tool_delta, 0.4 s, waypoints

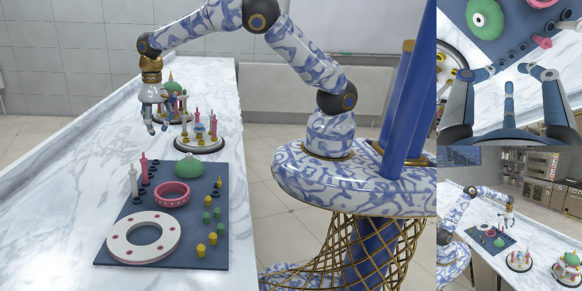R -193 345 886, 0 100 0, -94 0 -34, 35, tips 0 -25 146, 22 13 147, -22 13 147. Base. Camera 509, 1 41 91, 100 -2 0

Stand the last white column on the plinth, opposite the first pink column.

R635587513500500498500t500500500i500500500m500500500
